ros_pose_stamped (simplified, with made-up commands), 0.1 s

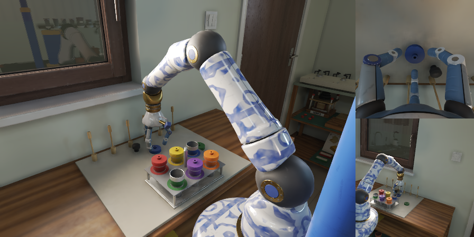R 586 -23 50, 0 1 -100, 48 87 1, 62, tips 0 -39 147, 34 20 147, -34 19 147. Base. Camera -76 410 522, 69 -59 -42, -65 -76 0
pose: {position: {x: 0.5863, y: -0.0234, z: 0.0495}, orientation: {x: -0.250, y: -0.968, z: -0.003, w: 0.001}}
gripper: {position: 0.0620}
thumb: {thumb_x: 0.0000, thumb_y: -0.0386, thumb_z: 0.1469}
index: {index_x: 0.0339, index_y: 0.0197, index_z: 0.1466}
middle: {middle_x: -0.0341, middle_y: 0.0194, middle_z: 0.1469}
base: {forward: 0.0000, left: 0.0000, turn_left: 0.000}

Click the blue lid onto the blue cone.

pose: {position: {x: 0.5864, y: -0.0234, z: 0.0383}, orientation: {x: -0.250, y: -0.968, z: -0.003, w: 0.001}}
gripper: {position: 0.0506}
thumb: {thumb_x: 0.0000, thumb_y: -0.0326, thumb_z: 0.1469}
index: {index_x: 0.0269, index_y: 0.0157, index_z: 0.1466}
middle: {middle_x: -0.0261, middle_y: 0.0154, middle_z: 0.1469}
